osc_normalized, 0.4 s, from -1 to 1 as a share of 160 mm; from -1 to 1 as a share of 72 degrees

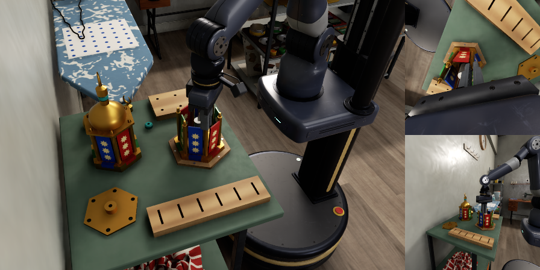R 446 168 137, 0 0 -100, 65 76 0, 7. Base. Camera 671 752 683, -25 -68 -68, -94 34 0

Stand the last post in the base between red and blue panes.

[-0.001, -0.001, -0.016, 0.000, 0.000, 0.000, 1.00, 0.000, 0.000, 0.000]
